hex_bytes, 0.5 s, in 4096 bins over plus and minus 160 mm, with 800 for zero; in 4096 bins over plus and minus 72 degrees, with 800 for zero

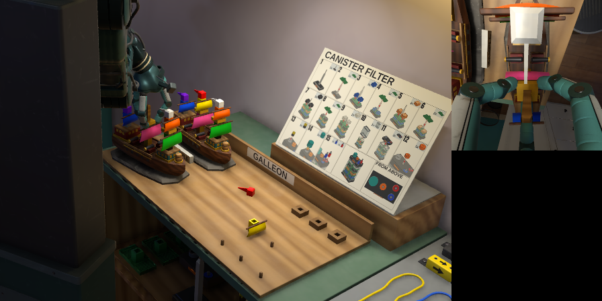R -166 750 1543, 3 100 -1, -94 2 -33, 31, tips 0 -23 152, 22 13 152, -20 12 152. Base. Camera 1705, 3 48 88, 100 -6 0

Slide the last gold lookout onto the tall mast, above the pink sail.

7F97FF758800800800BDE80078B81B86A86381B7AF84080C800800800
